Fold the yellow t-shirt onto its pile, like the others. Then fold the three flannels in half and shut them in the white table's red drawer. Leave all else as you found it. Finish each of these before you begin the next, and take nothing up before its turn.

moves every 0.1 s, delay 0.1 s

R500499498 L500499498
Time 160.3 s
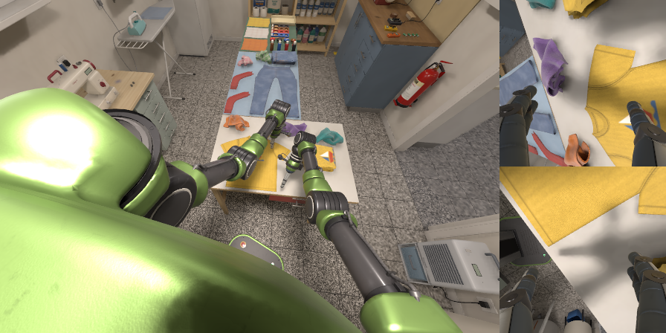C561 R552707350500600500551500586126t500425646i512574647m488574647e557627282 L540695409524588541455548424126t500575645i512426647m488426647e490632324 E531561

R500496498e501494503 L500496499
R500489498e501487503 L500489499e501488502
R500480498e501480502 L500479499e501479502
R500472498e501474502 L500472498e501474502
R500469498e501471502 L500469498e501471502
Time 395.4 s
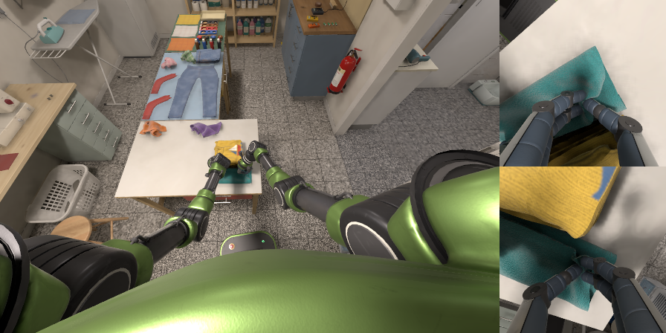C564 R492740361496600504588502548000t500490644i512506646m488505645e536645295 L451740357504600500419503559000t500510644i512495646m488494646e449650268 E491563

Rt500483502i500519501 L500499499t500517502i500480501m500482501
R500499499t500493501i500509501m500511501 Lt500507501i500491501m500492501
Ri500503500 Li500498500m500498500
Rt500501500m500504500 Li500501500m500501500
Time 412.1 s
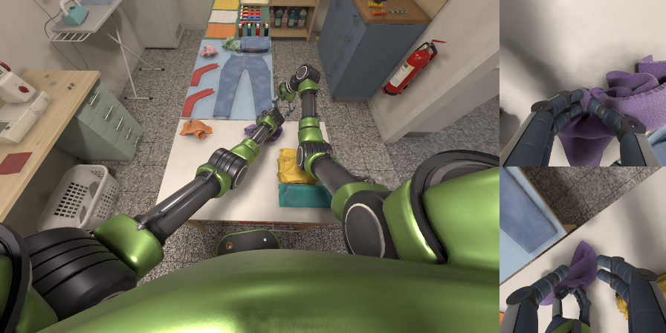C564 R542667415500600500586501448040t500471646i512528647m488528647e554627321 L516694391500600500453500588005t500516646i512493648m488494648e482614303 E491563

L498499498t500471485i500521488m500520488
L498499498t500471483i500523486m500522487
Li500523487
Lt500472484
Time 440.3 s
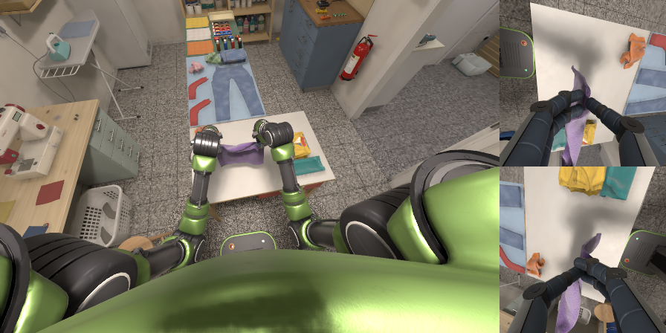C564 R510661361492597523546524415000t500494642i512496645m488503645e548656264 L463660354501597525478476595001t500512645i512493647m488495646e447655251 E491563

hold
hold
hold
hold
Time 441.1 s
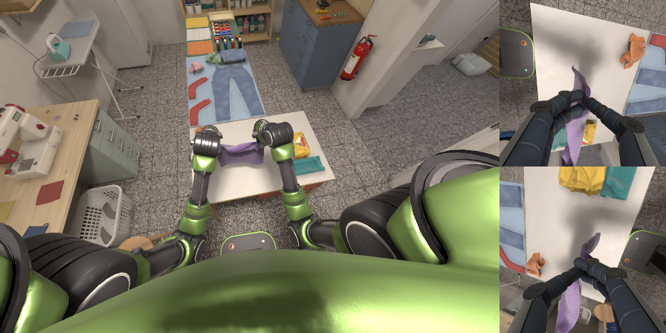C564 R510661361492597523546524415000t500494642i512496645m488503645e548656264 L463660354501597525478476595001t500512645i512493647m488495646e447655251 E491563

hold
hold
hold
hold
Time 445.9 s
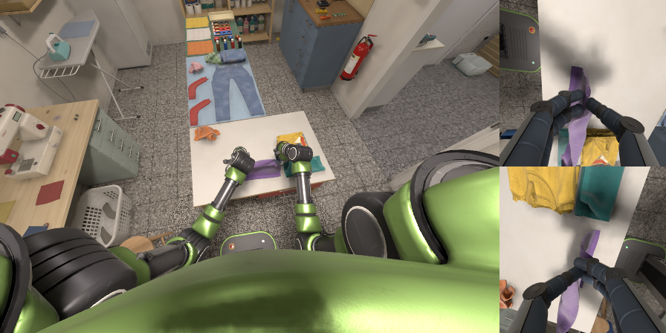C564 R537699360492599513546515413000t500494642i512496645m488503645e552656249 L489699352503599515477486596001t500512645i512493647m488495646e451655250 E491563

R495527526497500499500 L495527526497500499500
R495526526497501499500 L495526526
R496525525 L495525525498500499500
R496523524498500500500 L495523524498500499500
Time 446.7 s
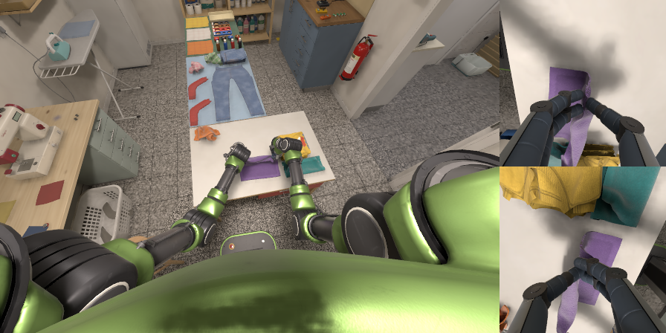C564 R535715376494600507546509412000t500494642i512496645m488503645e551655269 L487715368504600509477493597001t500512645i512493648m488495647e455651265 E491563

R496516517498500500500 L496516517498500500500
R497513515498500500500 L497514515
R498509510 L498509510
hold
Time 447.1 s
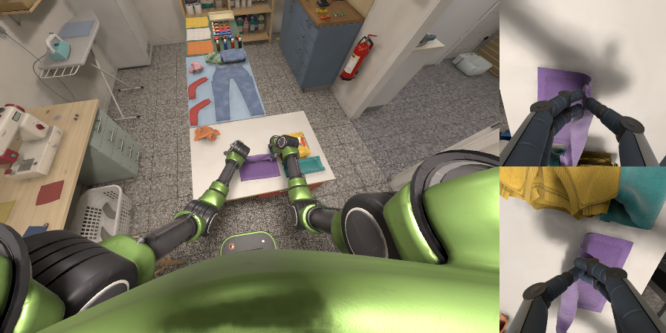C564 R534720381494600504546507411000t500494642i512496645m488503645e551653277 L486721373504600506477495597001t500512645i512493648m488495647e457647273 E491563

hold
hold
hold
hold
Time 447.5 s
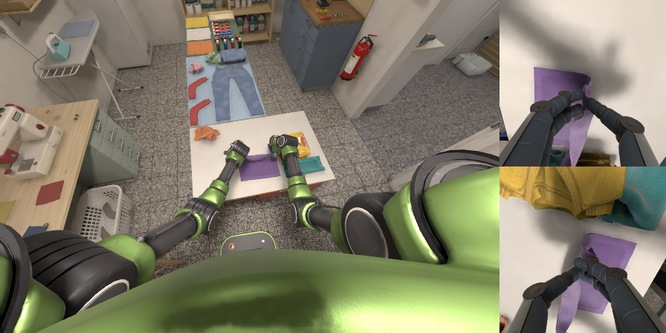C564 R534721382494600504546506411000t500494642i512496645m488503645e550653279 L486721374504600506477495597001t500512645i512493648m488495647e458647274 E491563

hold
hold
hold
hold
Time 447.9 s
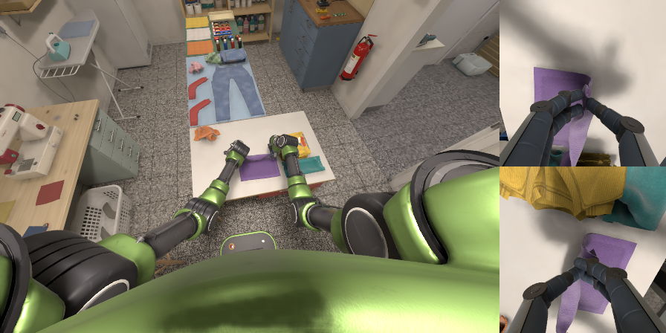C564 R534721382494600504546506411000t500494642i512496645m488503645e550653279 L486721374504600506477495597001t500512645i512493648m488495647e458647274 E491563

hold
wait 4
R500500496 L500500496499500499500
R501501492498500500500 L501501492498500499500
R501502488497500500500 L501503489497500499500
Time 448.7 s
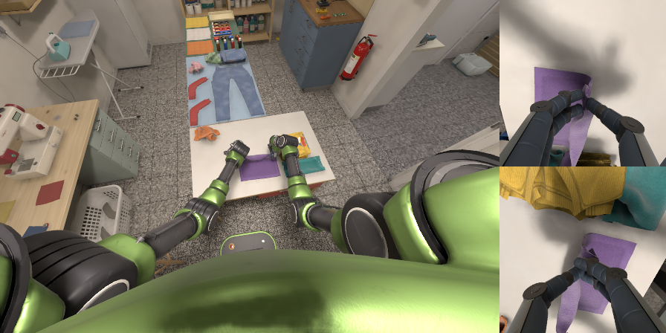C564 R534721382494600504546506411000t500494642i512496645m488503645e550653278 L486721374505600506477495597001t500512645i512493648m488495647e458647274 E491563

R502503487496500499500 L502503486496500499500
R502505485496500499500 L502505485495500499500
R502506484496500499500 L503506484495500499500
R502508482495500499500 L503507483494500499500
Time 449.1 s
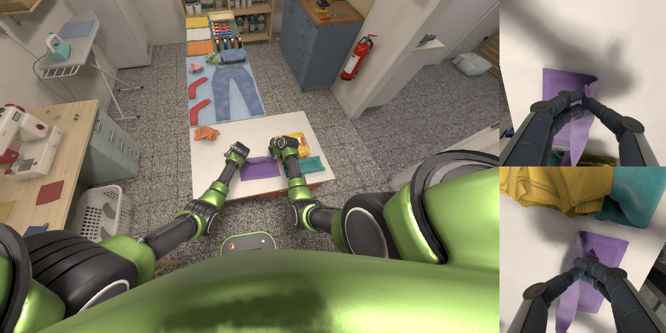C564 R534723378495600500546502411000t500494642i512496645m488503645e551653277 L487723370505600501477500597001t500512645i512493648m488495647e457647273 E491563

R503509481495500499500 L503508481494500499500
R503510481494500499500 L503509481494500499500
R503511481494500499500 L502511480494500499500
R502512481494500499500 L502513481495500499500
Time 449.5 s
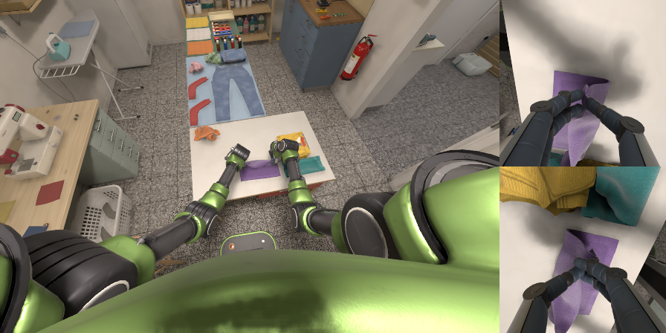C564 R536726372496600494546497411000t500494642i512496645m488503645e551654275 L488726364506600495477506597001t500512645i512492648m488494647e457648272 E491563

R502513482494500499500 L502514482495500499500
R502514484495500499500 L502514484495500499500
R502514486495500499500 L502514486495500499500
R501514488496500499500 L501514488495500499500
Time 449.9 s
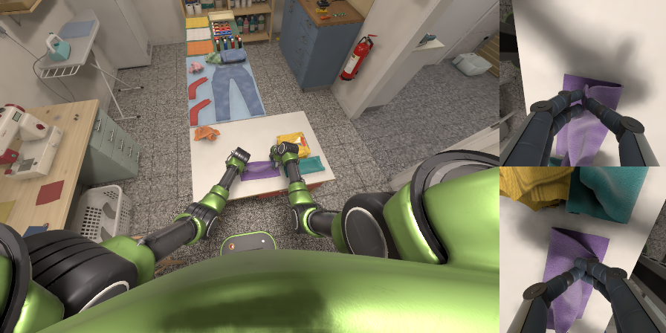C564 R536730367497599488546491412000t500494642i512496645m488503645e551654274 L489730359508599489477512597001t500512645i512492648m488494647e457648271 E491563

R501514490496500499500 L501514490496500499500
R500513492497500499500 L500513492496501500500
R500511494497500500500 L500511494
R500507496498500500500 L500507496498500500500
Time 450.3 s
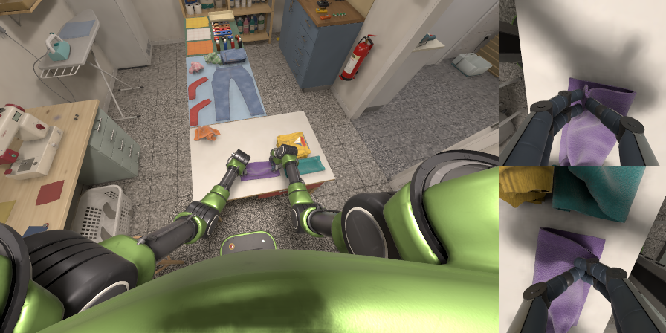C564 R537735364498599484546486412000t500494642i512496645m488503645e551654274 L489735356508598484477517596001t500511645i512492648m488494647e458648272 E491563

L500503497
hold
hold
hold
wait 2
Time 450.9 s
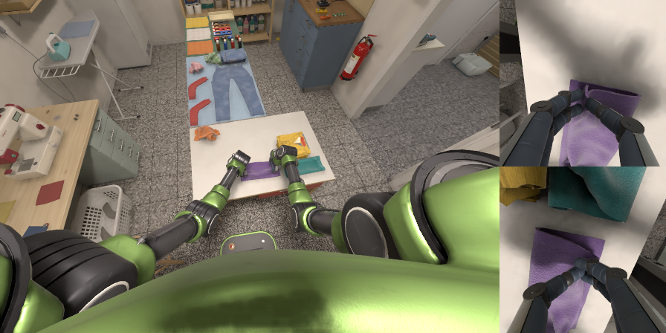C564 R537737363498598482546485412000t500494642i512496645m488503645e551654275 L489736355508598483477518596001t500511645i512492648m488494647e458647272 E491563

R499499499 L499499499
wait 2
R499500498501500500500 L499501498
R500502497 L499502498501500500500
R500504497502500500500 L500504497502500500500
R500504497502500500500 L500505497503501500500
R500504497502500500500 L500505497503501500500
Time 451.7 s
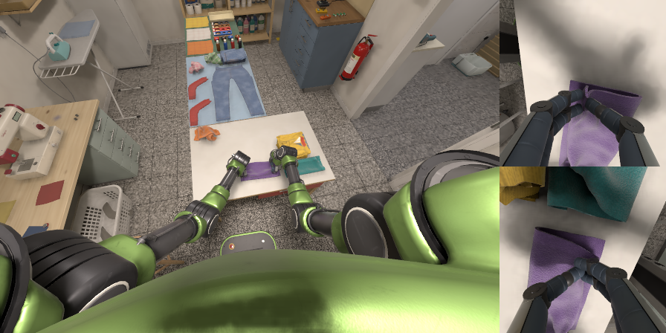C564 R537737363498599483546486412000t500494642i512496645m488503645e551654274 L489737355508598484477518596001t500511645i512492648m488494647e458648272 E491563

R500504497502500500500 L500504497503500500500
hold
L500502498
hold
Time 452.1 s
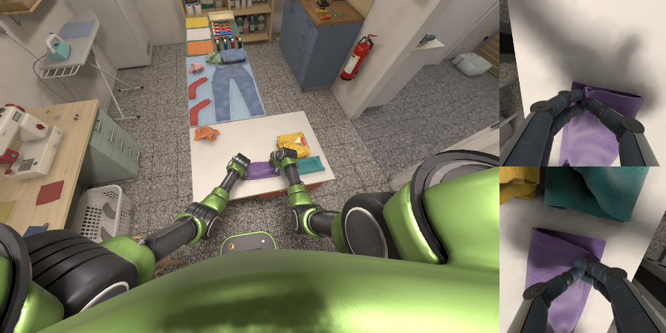C564 R537739362498599485546488412000t500494642i512496645m488503645e551654273 L489739354508599487477515596001t500511645i512492648m488494647e458648271 E491563

hold
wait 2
Rt500518490 Lt500474486m500521489
R499499498t500509495i500495495m500492494 Lt500483491i500513492m500511493
Rt500491502i500513501m500510500 L499498499t500502498i500495497m500492498
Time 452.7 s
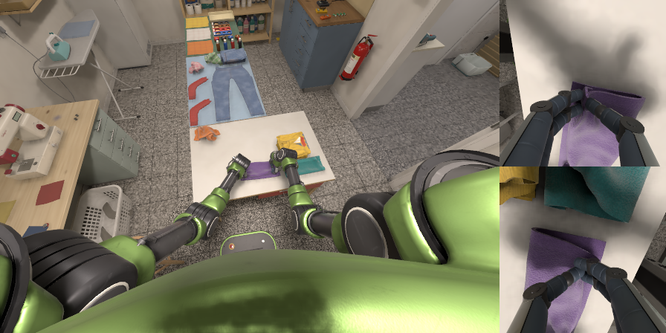C564 R537739362498599485546488412000t500494642i512496645m488503645e551654273 L489739354508599487477514596001t500511645i512492648m488494647e458648271 E491563

R500499498t500479504i500528502m500522501 Lt500516501i500482499m500480500
R500498498t500475504i500524502 L500497498500500501500t500519501i500480499m500478500
R500497499501500501500i500522502m500520502 L500497498t500519502i500482501m500482501
R500496499t500492500m500510500 L500496498t500508501i500492500m500492500
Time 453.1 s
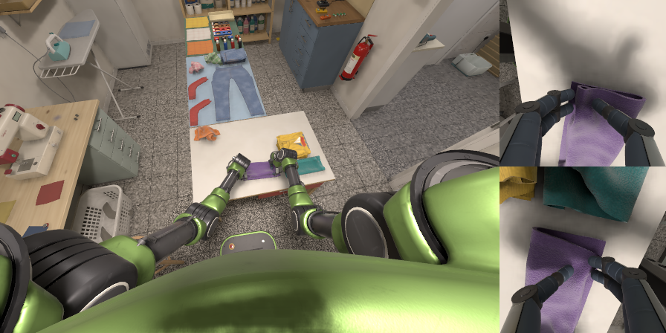C564 R537739362497599485546488412028t500475645i512519646m488521646e551654272 L489739354508599487477514596032t500525645i512477646m488476646e458648270 E491563

R500495499m500505500 L500495499501500500500t500502500
R500494499t500501500i500503500m500501500 L499494499t500499500
R501492499501500500500 L499492499501500500500
R501490499 L498490499501500500500t500499500
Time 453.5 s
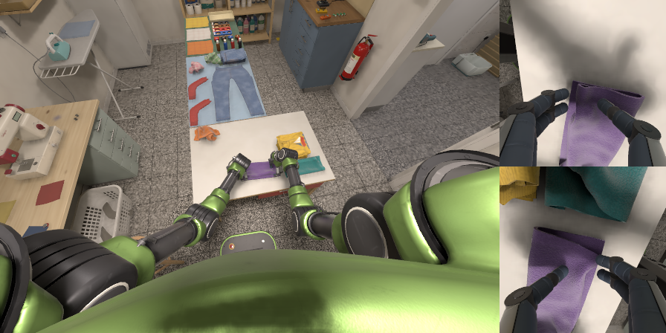C564 R537737362497599486546489412040t500471645i512527647m488528647e551654272 L489737354507599488477514596041t500530645i512472646m488472646e457649269 E491563

R501488499502500500500 L498488499502500500500
R502485499503500500500 L497486499503500501500
R502482500504501500500 L496483499504500501500
R503478502505501501500 L496478501505500501500
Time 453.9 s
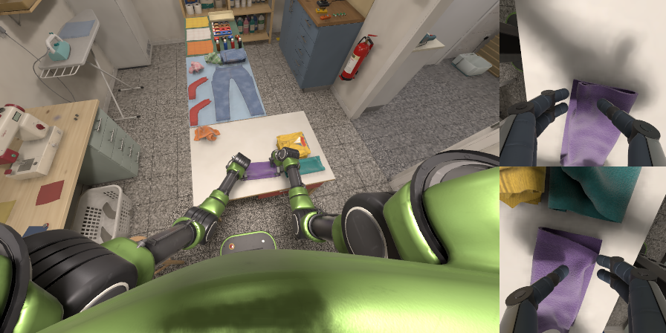C564 R538734362497599488546491412040t500471645i512528647m488528647e551655269 L488734354507599490477511597040t500529645i512472646m488472646e457650267 E491563

R503475504505500501500 L496474502505500501500
R503473504505500501500 L495472503505500501500
R503471506505500501500 L494471504505500501500
R503470506504500501500 L494471505504500500500
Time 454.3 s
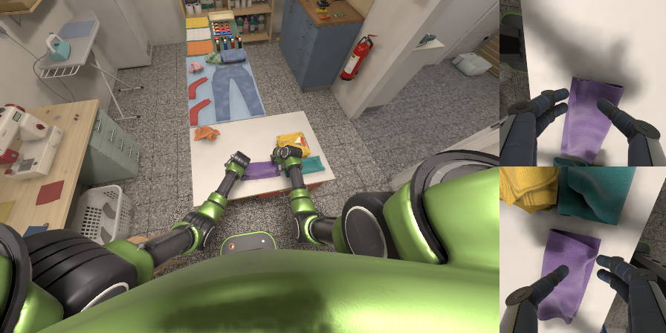C564 R539726364495600494546497411040t500471645i512528647m488528647e552655266 L487726356506600496477506597040t500529645i512472646m488472646e455651263 E491563

R503471506504500500500 L494472505504500500500
R503473505503500500500 L494473505
R502476505503500500500 L495476503503500501500
R501483503 L496483502
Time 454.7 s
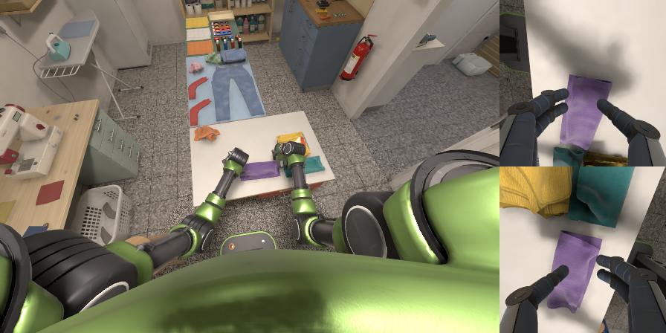C564 R540717366495600498546501411040t500471645i512528647m488528647e552655265 L485717357506600500477502597040t500529645i512472646m488472646e454652261 E491563

hold
hold
R500498499
hold
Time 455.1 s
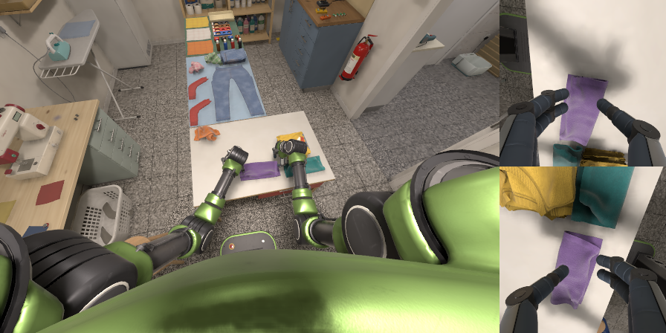C564 R540714367495600499546502411040t500471645i512528647m488528647e552655265 L485714358505600501477500597040t500529645i512472646m488472646e453652260 E491563

R500499499
B501500501
B507502506
B518506515
B530510525
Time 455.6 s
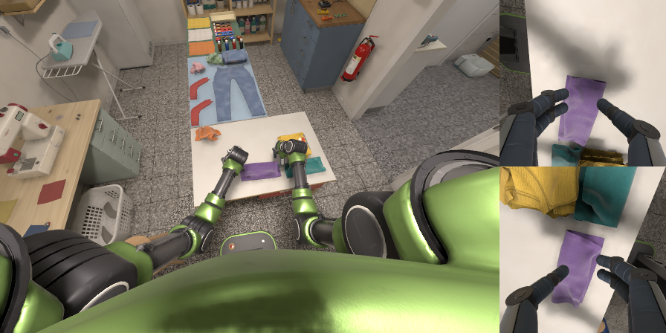C563 R540714368494600500546502411040t500471645i512528647m488528647e552656265 L484714359504600501477500597040t500529645i512472646m488472646e453653261 E491563

B540513532
B545514537
B545515537
B541514534
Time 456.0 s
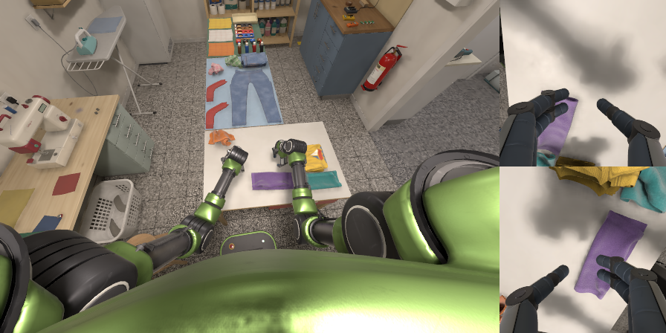C564 R540714367495600499546502411040t500471645i512528647m488528647e554655262 L484714358505600501477500597040t500529645i512472646m488472646e455652258 E491563

B533511527
B521506518
B508502508
hold
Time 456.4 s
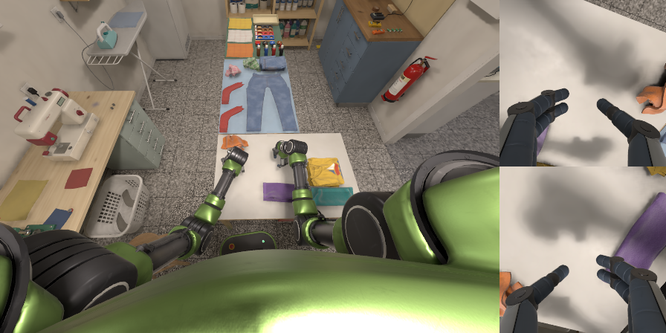C564 R541714365495600499546501411040t500471645i512528647m488528647e554655261 L486714356505600501477501597040t500529645i512472646m488472646e455652257 E491563

hold
hold
hold
hold
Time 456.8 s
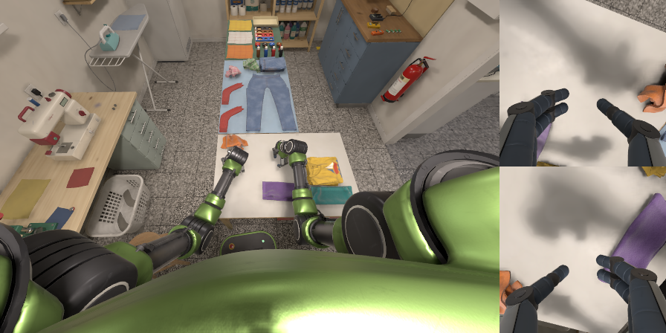C563 R540714368495600500546502411040t500471645i512528647m488528647e551656266 L484714359504600501477500597040t500529645i512472646m488472646e452653262 E491563

hold
hold
hold
hold
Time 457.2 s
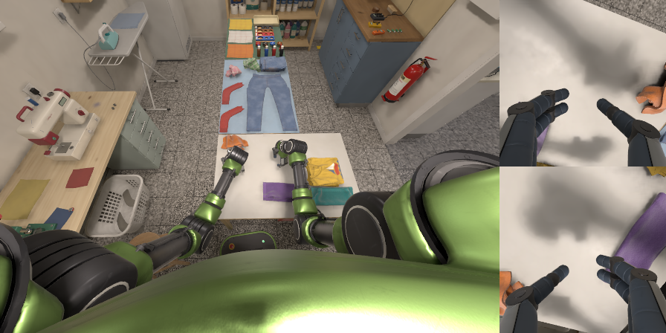C564 R540714367495600499546502411040t500471645i512528647m488528647e552655264 L485714358505600501477500597040t500529645i512472646m488472646e454652260 E491563

hold
hold
hold
hold
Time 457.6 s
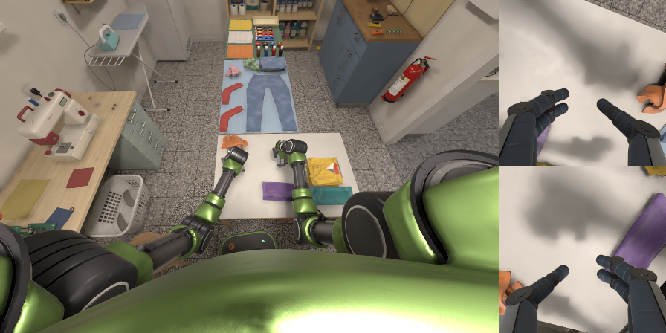C563 R540714367495600499546502411040t500471645i512528647m488528647e552655265 L485714358505600501477500597040t500529645i512472646m488472646e453652261 E491563

hold
hold
R500498498e500504501 Le500504501
Re500506501
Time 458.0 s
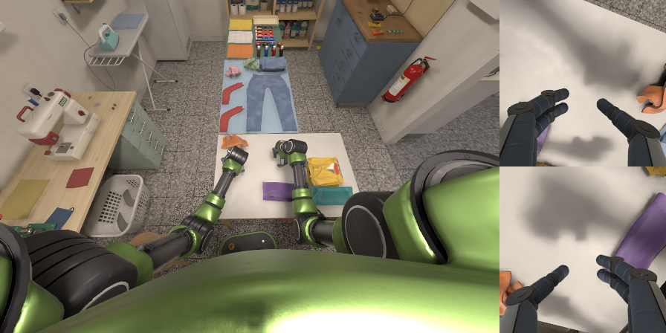C564 R540714367495600499546502411040t500471645i512528647m488528647e552655265 L485714358505600501477500597040t500529645i512472646m488472646e453652260 E491563

Re500509501 L500499499e500509501
Re500511501 Le500511501
Re500514501 Le500514501
Re500516502 Le500516501
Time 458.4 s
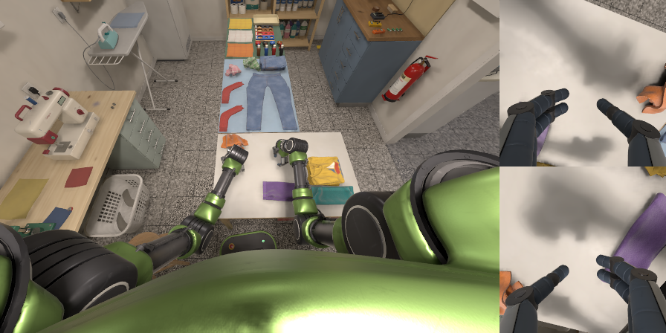C564 R540711367495600499546502411040t500471645i512528647m488528647e552655265 L485711358505600501477500597040t500529645i512472646m488472646e453652260 E491563

Re500518502 Le500518501
Re500520503 L499498499e500520501
Re500522503 Le501521502
Re500523504 Le501523503
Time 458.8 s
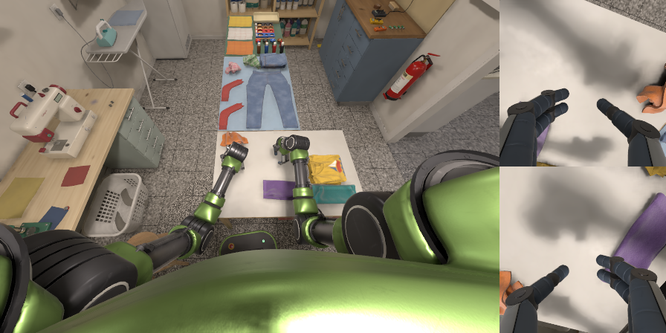C564 R540705367495600500545502411040t500471645i512528647m488528647e552655265 L485705358505600501477500597040t500529645i512472646m488472646e453652260 E491563

Re500525505 Le501524503
Re500526505 Le502526504
Re500527506 Le502526505
Re500527507 Le502526505
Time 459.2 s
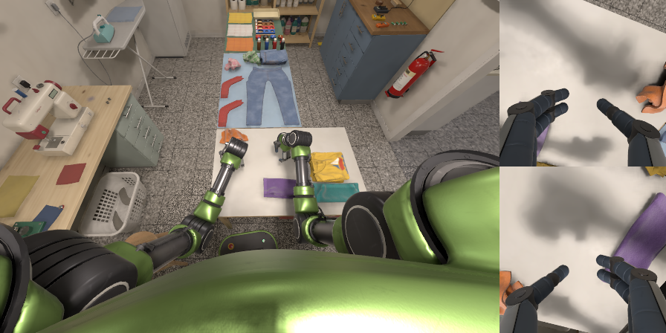C564 R540697367495600499546502411040t500471645i512528647m488528647e552654266 L485697358505600501477500597040t500529645i512472646m488472646e453651261 E491563

Re500527508 Le502526506
Re500527509 Le503526506
Re500527509 Le503526507
Re500527510 L500499499e503526508
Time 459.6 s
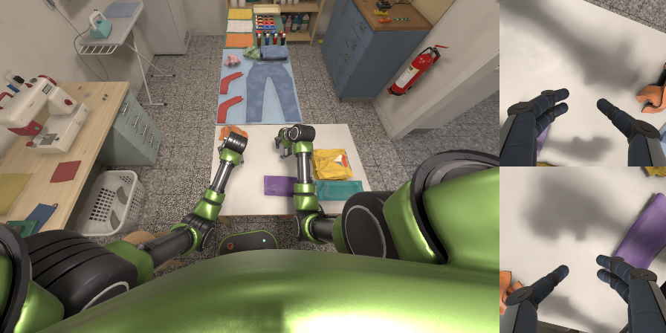C564 R540688367495600500546502411040t500471645i512528647m488528647e552654268 L485688358505600501477500597040t500529645i512472646m488472646e454651262 E491563

Re500527511 Le503526508
Re500527511 Le504526509
Re500526512 Le504525509
Re500526513 Le504524510
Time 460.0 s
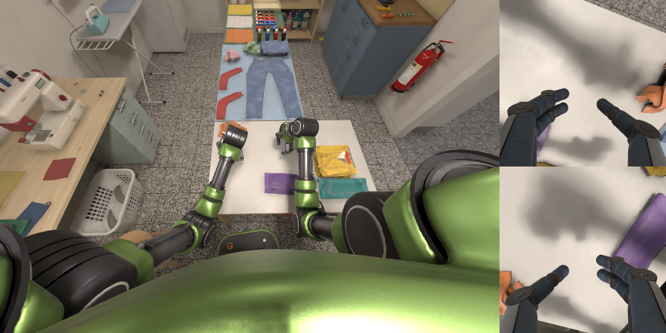C564 R540679367495600500546502411040t500471645i512528647m488528647e552653270 L485679358505600501477500597040t500529645i512472646m488472646e455650264 E491563

Re500525513 Le504524510
Re500525514 Le504524511
Re500525515 Le504524511
Re500525515 Le505523512
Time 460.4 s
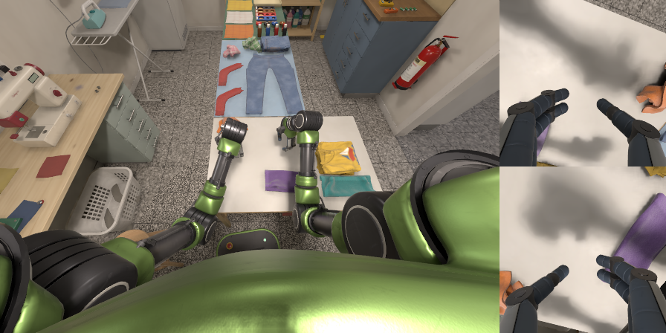C564 R540670367495600500546502411040t500471645i512528647m488528647e552653274 L485670358505600501477500597040t500529645i512472646m488472646e456649267 E491563

Re500524516 Le505523512
Re500524516 Le505522512
Re500521515 Le505520512
Re500518513 L500500499e504517510
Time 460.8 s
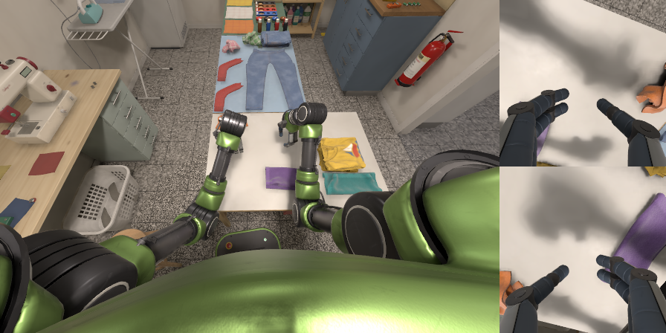C564 R540661367495600499546502411040t500471645i512528647m488528647e552652278 L485661358505600501477500597040t500529645i512472646m488472646e457647271 E491563

Re500514511 Le503513509
R499500499e500512510 Le503511507
Re500510508
hold
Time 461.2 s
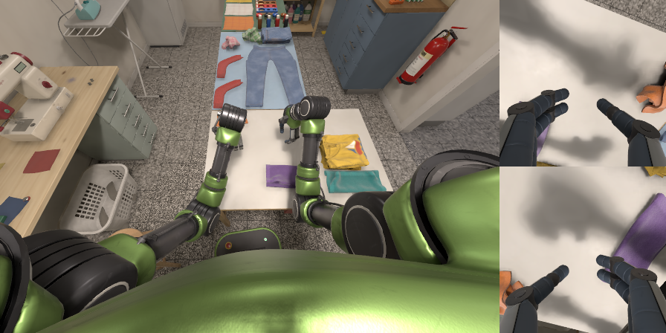C564 R540655367495600499546502411040t500471645i512528647m488528647e552651282 L485655358505600501477500597040t500529645i512472646m488472646e459646273 E491563

Re500506505 L499500499e501505504
L499500499
hold
hold
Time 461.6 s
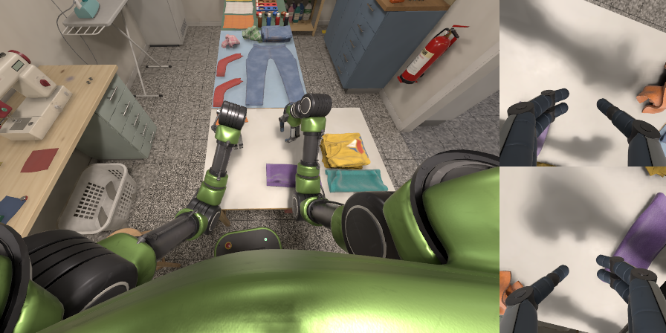C564 R540653367495600499546502411040t500471645i512528647m488528647e552651284 L485653358505600501477500597040t500529645i512472646m488472646e459646275 E491563

hold
R496500503t500501500i500499500m500499500 L497500504t500499500i500501500
R491500508501499500500 L494500509t500495499i500504499m500503499
R486500512 L490500514501499500500t500498500i500501500m500501500
R483500515501498499500 L488500517t500495499i500504500m500504500
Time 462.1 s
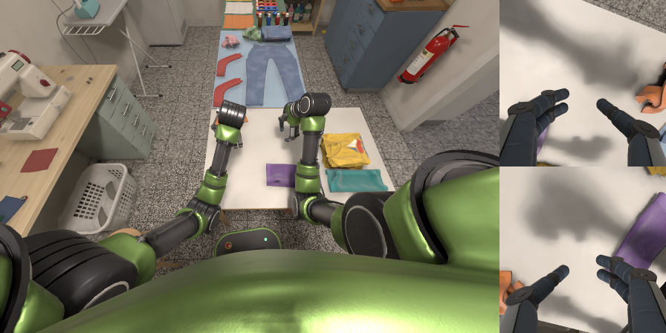C564 R539653368495600499546502411039t500472645i512527647m488528647e551651285 L484653359505600501477500597039t500528645i512473646m488472646e459646276 E491563

R481500517502498499500 L487501520502499501500t500502501i500499501m500500501
R479500519502498499500 L486500522
R477500521502497499500 L484500525
R476500523502497499500 L483500526502499500500i500499500
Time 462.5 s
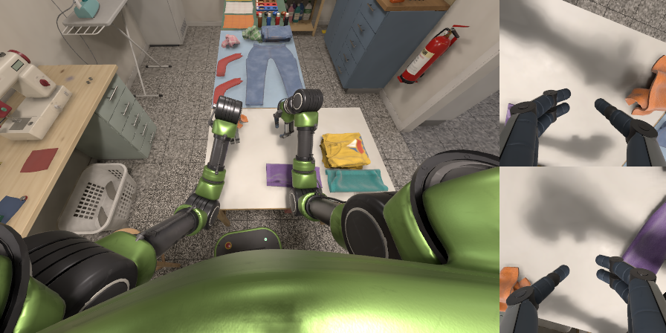C564 R534653373496600501548503412038t500472645i512527647m488527647e550649288 L480653366504600502476499597036t500527645i512474647m488474647e458644279 E491563

R474500525503497499500 L482501528502499501500
R473500526503497499500 L482500529502499501500
R471500527503497499500 L481500530502499501500
R471500527502497499500 L480500531502499501500
